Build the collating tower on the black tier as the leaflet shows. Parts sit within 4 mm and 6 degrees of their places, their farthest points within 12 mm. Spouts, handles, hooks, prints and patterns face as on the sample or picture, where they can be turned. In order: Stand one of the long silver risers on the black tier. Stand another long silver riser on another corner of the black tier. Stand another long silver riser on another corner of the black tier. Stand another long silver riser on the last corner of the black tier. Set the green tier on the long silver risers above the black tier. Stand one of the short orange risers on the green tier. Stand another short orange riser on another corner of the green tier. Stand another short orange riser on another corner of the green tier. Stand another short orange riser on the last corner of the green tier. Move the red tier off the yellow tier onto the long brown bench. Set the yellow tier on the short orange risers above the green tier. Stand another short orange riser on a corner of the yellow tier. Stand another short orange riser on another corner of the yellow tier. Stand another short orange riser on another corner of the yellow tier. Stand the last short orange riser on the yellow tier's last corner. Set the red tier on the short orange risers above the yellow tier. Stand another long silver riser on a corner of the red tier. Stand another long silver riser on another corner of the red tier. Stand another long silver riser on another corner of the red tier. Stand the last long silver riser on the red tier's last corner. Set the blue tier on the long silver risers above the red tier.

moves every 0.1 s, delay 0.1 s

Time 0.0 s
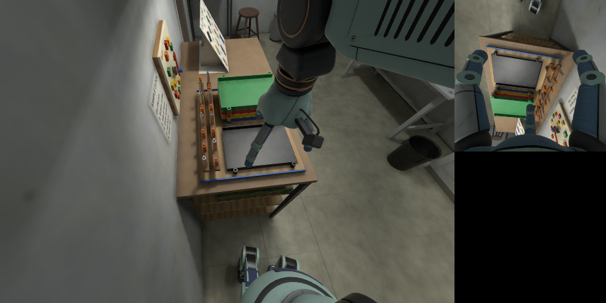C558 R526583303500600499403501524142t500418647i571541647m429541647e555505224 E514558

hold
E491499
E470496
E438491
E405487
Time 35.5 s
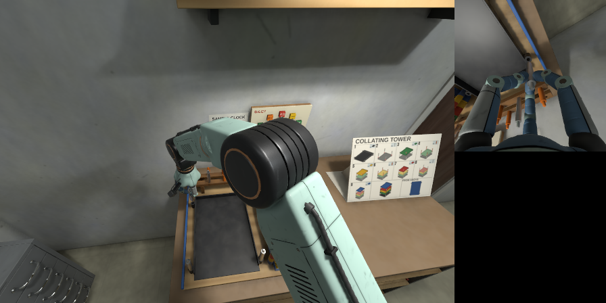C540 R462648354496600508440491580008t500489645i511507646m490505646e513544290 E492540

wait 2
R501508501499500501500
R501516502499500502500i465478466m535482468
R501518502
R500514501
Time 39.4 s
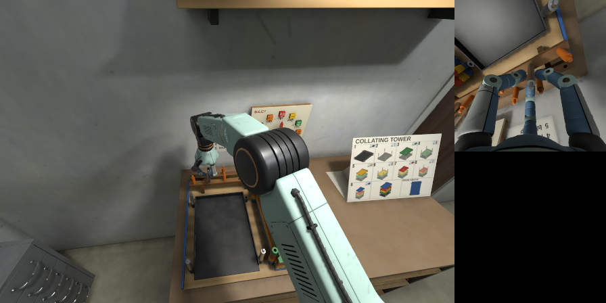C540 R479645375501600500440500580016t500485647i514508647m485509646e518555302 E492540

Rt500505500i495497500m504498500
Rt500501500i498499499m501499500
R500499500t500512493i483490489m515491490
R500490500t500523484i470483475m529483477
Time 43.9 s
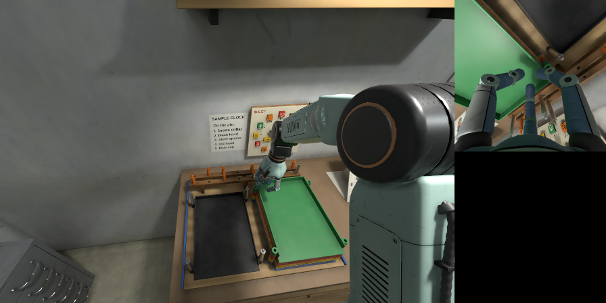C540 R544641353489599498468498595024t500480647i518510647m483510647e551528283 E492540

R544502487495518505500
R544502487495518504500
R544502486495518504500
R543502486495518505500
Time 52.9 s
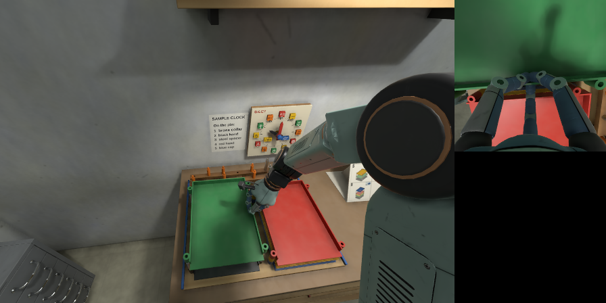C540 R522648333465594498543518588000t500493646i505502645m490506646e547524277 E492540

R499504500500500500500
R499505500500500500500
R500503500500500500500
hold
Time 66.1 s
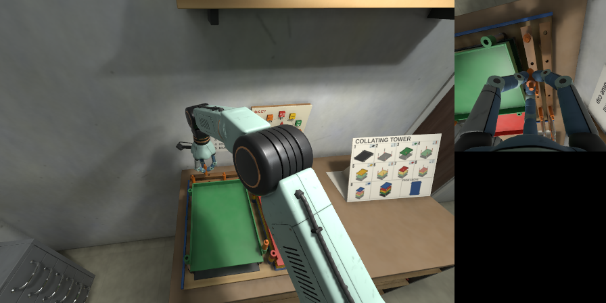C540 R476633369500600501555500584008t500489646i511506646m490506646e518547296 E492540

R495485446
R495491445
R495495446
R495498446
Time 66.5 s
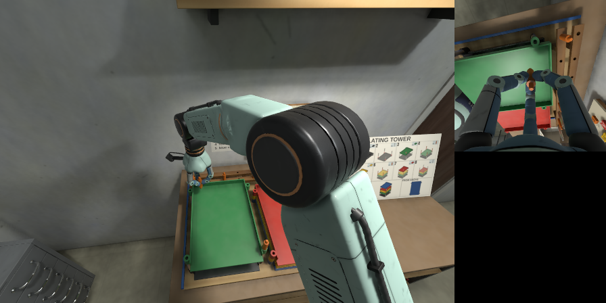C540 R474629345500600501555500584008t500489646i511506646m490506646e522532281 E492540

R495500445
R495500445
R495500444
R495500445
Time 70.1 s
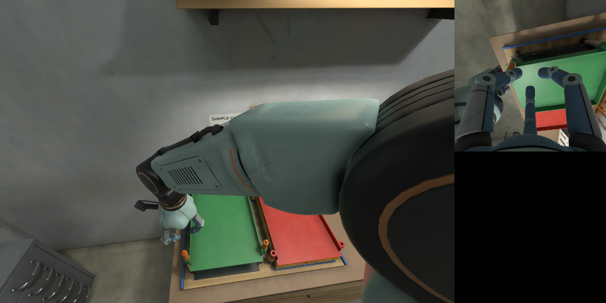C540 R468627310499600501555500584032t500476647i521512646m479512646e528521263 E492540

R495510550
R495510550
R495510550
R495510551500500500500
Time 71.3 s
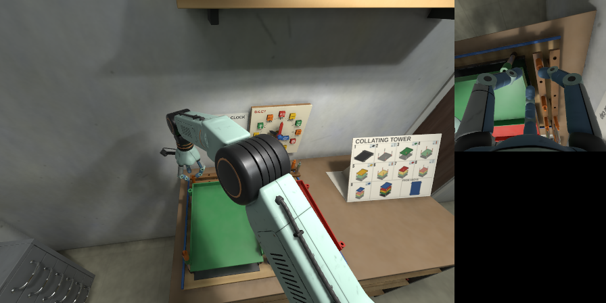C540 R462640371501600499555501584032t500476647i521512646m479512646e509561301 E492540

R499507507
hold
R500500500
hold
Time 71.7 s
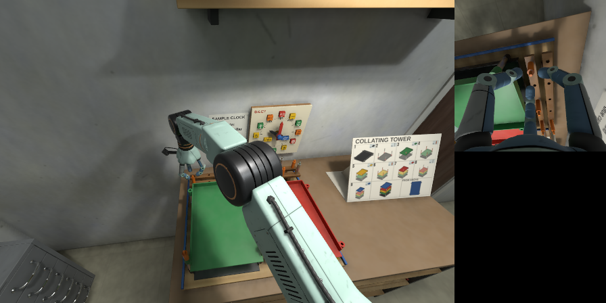C540 R462642373500600500555500584032t500476647i521512646m479512646e508563302 E492540

hold
R500509500t500506500i496498501m503498501
R499518500
R499522500t500506500i496498500m504498500
R500520500t500506500i495497500m505497500
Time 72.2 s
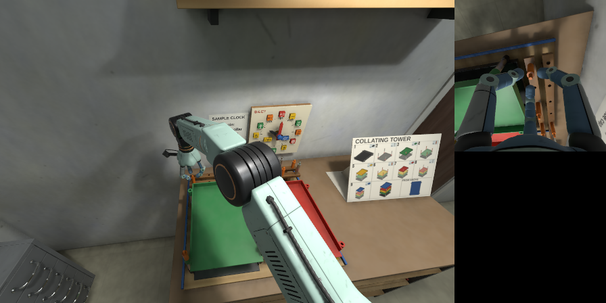C540 R461647373500600500555500584025t500481647i518510647m481511647e508565303 E492540

R501511500t500506500i495497500m505497500
Rt500506500i495497500m505497500
R500500500t500506500i495497500m505497500
Rt500506500i494497500m505497500
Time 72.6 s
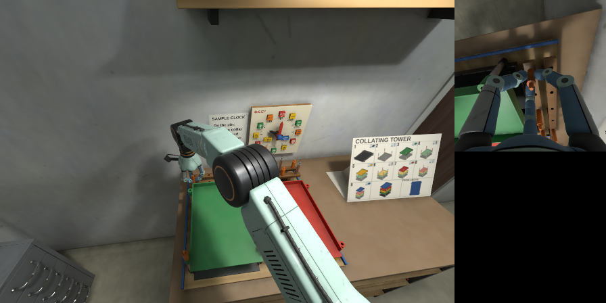C540 R462651373500600500555500584013t500488647i513507647m486508647e508566303 E492540

Rt500507496i491495495m509495495
R500499500t500518488i477487483m523487483
R500493500t500528479i465480468m534480469
R500483500t500529478i464480465m537479465
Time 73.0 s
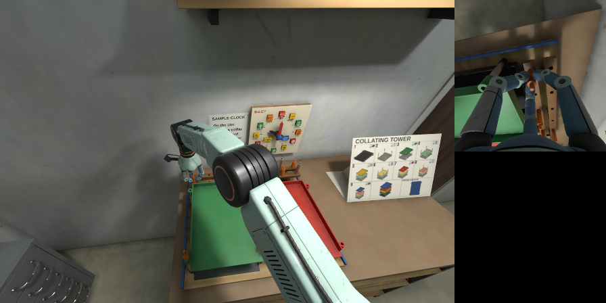C540 R462650373500600500555500584008t500491646i511506647m488507647e508565303 E492540

R500471497i464480466m536479466
R500464491t500527480i465481467
R500464481
R500469473
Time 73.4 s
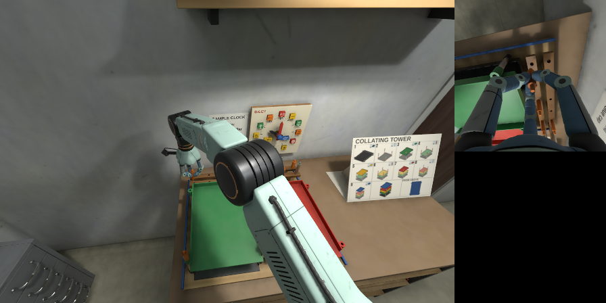C540 R462638370500600500555500584007t500492645i511506646m488507646e510557299 E492540

R500477467
R501486465
R501497474
R500505485
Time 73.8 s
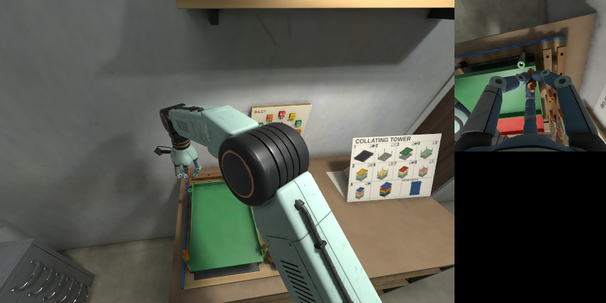C540 R462629357500600500555500584007t500492645i511506646m488507646e513544290 E492540

R500506494
hold
hold
hold
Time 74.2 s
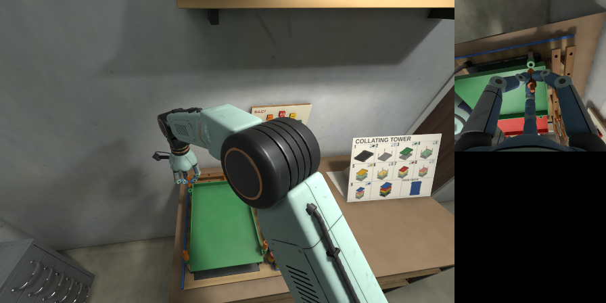C540 R462631354500600500555500584007t500492645i511506646m488507646e513543289 E492540

hold
R499505500501500498500
R498511499503500496500
R498514499503500496500
R499514499502500497500i464482467m537479465
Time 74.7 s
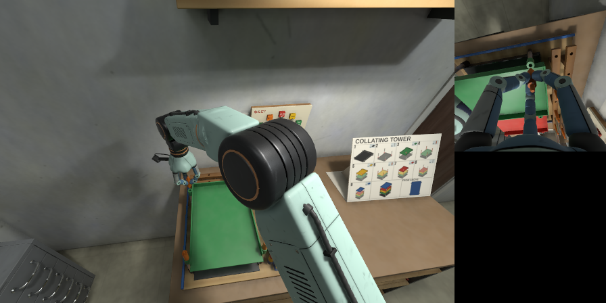C540 R461634354504600502555496584007t500492645i511506646m488507646e511544289 E492540

R500513500
R500511500
R500510500
R500511500
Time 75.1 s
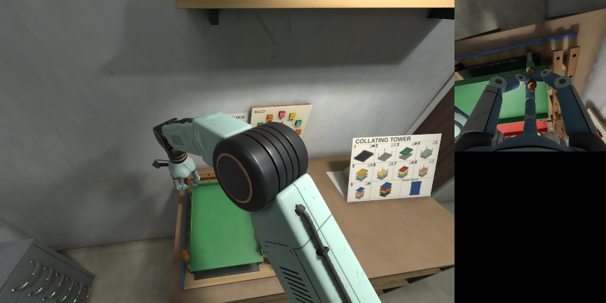C540 R461638354506600504555494583007t500492645i511506646m488507646e510546290 E492540

R500509500
R500506500
Rt500526482m537479466
hold
Rt500520487i471485477m530483476
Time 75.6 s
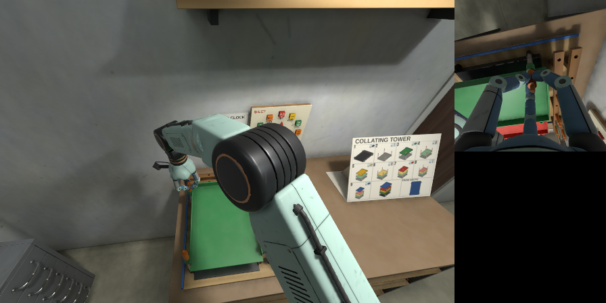C540 R461640354506600504555494583009t500491645i512507646m487508647e510546290 E492540

R500504500t500507496i489494494m512494494
R500503500t500499500i501500500m499500500
R500502500t500497500i502501500m498501500
R500499500t500496500i504502500m496502500
R500491500t500486501i509506500m491505500
R501481501i509506500
R505470503i506504500m496502500
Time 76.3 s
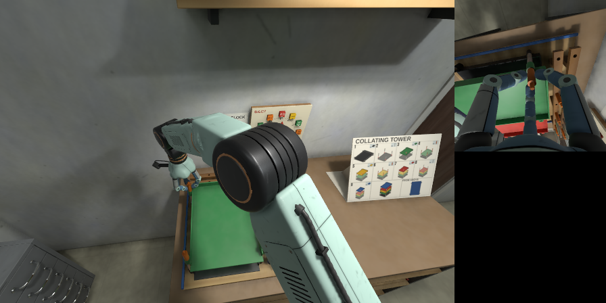C540 R461636354506600504555494583029t500479646i519511646m479512647e511545289 E492540

R511465507i502501500
R522478515499500501500
R534496523499500502500
R539509527499500502500m501500500
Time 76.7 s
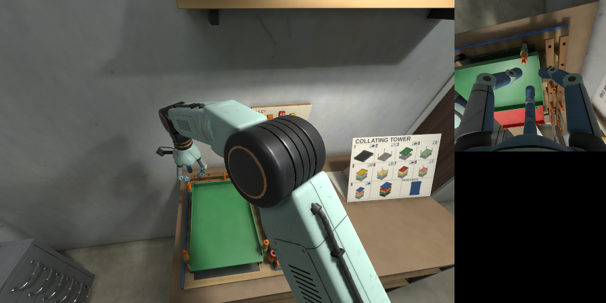C540 R470627360504600503555495584033t500476646i521512646m479512647e516542290 E492540

R539513527499500502500
R539514526499500502500
R539514526499500502500
R536517524
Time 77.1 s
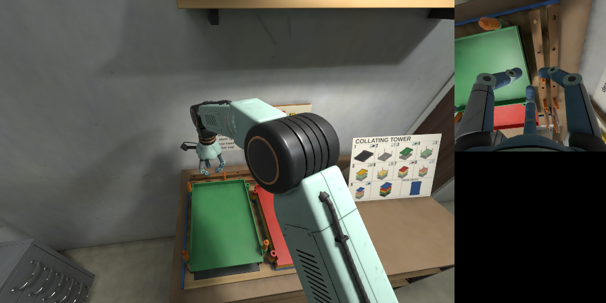C540 R487633371501600501555499584032t500476646i521512646m479512647e523545296 E492540

R531521521499500501500
R519521513
R508518506
R502510501
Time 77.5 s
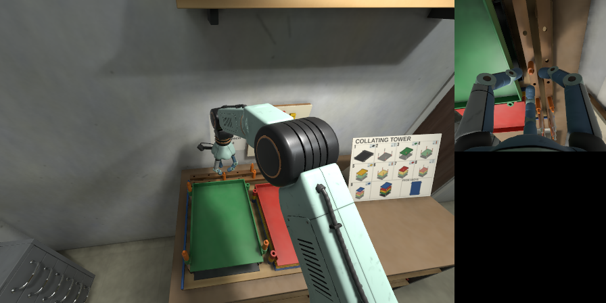C540 R496641377500600500555501584032t500476646i521512646m479512647e526550301 E492540

hold
hold
hold
R499501500
hold
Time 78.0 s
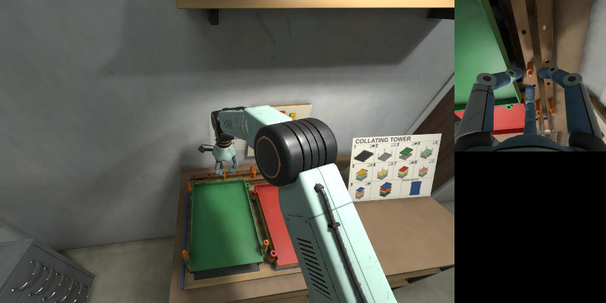C540 R496642377500600500555500584032t500476646i521512646m479512647e526550301 E492540

hold
hold
R500509499t500505500i496498500m504497500
R499518499
R499521500t500505500i496498500m504497500
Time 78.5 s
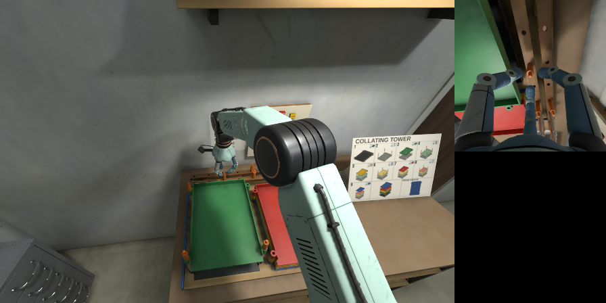C540 R496645377500600500555500584028t500478646i520511646m481511647e526551302 E492540

R499518500t500505500i496498500m505497500
R500511500t500505500i496498500m505497500
R500504500t500505500i496498500m505497500
Rt500505500i496497500m505497500
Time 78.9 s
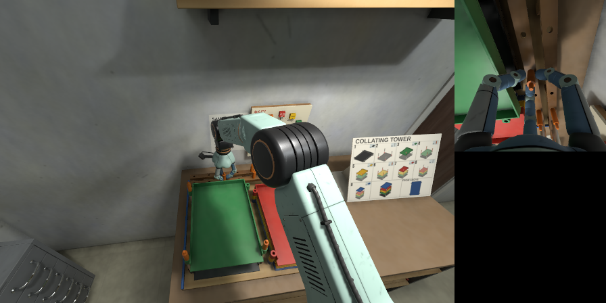C540 R496651377500600500555500584016t500485646i515509646m486508647e525553304 E492540

Rt500505500i496497500m505497500
Rt500501500i499499500m502499499
R500498500t500511493i485491490m516491489
R500489500t500523485i472484478m529483476
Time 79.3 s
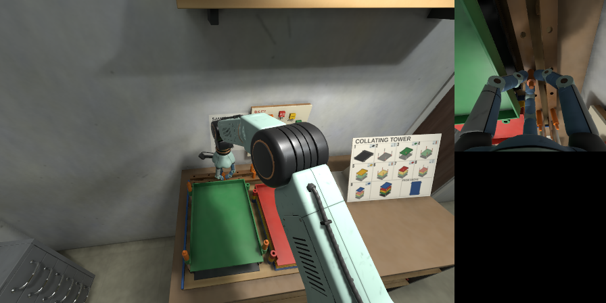C540 R496651377500600500555500584012t500487647i513508647m489506648e525553303 E492540

R502478499t500530478i464480467m536479465
R510467494m535480466
R519462488t500528480i466480469m535480467
R530467481
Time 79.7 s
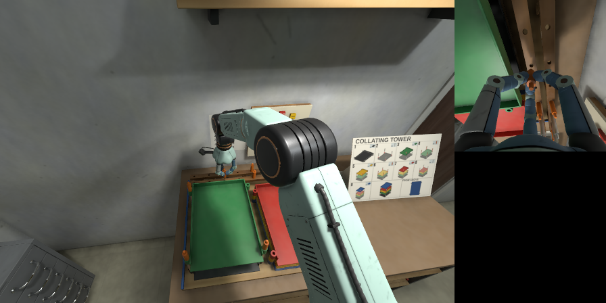C540 R499640375500600500555500584008t500490645i512507645m490506646e529545298 E492540

R539475476
R542481474
R540486475
R529496482
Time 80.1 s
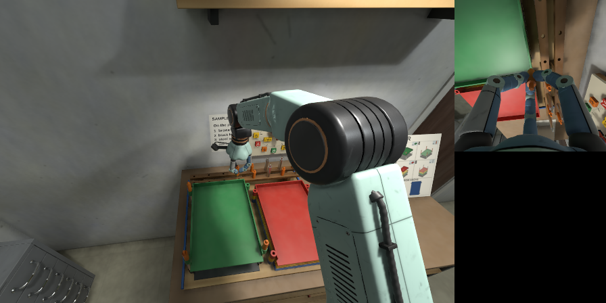C540 R515630365499600500555500584008t500490645i512507645m490506646e538532287 E492540

R517505490
R507507497
hold
R500500500
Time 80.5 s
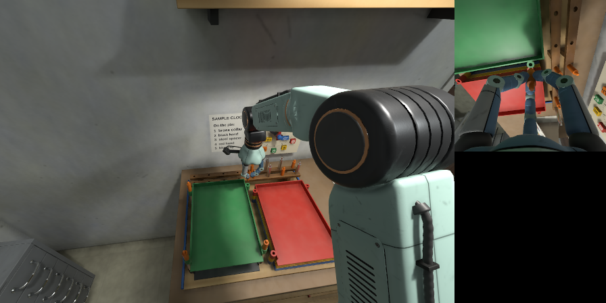C540 R521631361499600500555500584008t500490645i512507645m490506646e540530285 E492540

hold
hold
Ri465481469
hold
hold
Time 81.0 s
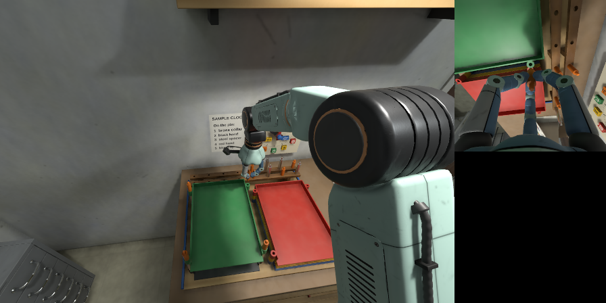C540 R521631361500600500555500584008t500490645i512507645m490506646e540530285 E492540

R500509500501500499500
R500518499
R500520499
R500517500500500499500
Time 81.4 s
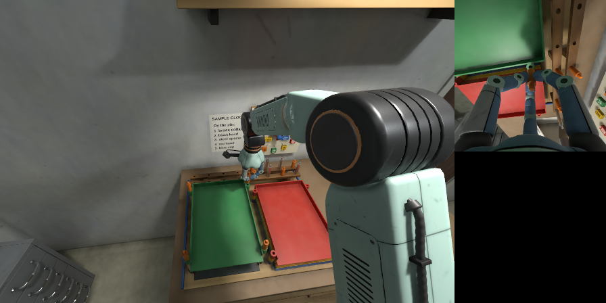C540 R521637361501600501555499584008t500490645i512507645m490506646e539532287 E492540

R500513500
R500512500
R500510500
hold
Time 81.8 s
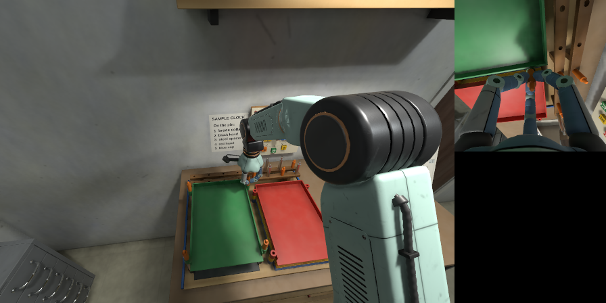C540 R521640361501600501555498584007t500490645i512507645m490506646e539533289 E492540

hold
R500504500t500514492i480489487m520488487
R500503500t500499500i499500500m501500500
R500501500t500498500i502501500m498501500
R500499500t500496500i503502500m497502500
R500489500i503502500m497502500
R501476500m498501500
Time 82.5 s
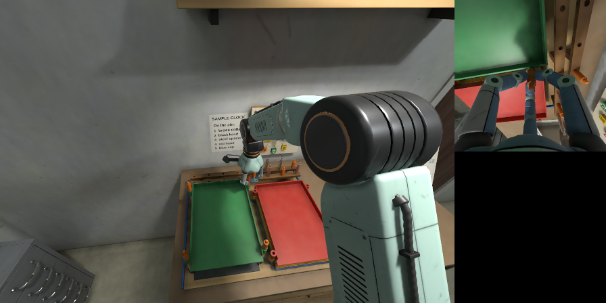C540 R521639361502600501555499584015t500486645i514509646m487507646e539532287 E492540

R505464498500500501500t500498500i501500500m497502500
R512460496500499502500t500497501i501500500m497502500
R529476490500498504500t500496501
R546496486499497506500t500497501
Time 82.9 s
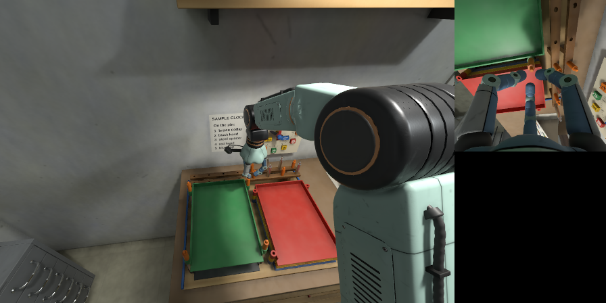C540 R525625360499600501554499584020t500483646i516509646m484509646e543527280 E492540

R553510484499496507500i501501501
R553515483499496507500
R550518483500496507500
R550520484500496507500
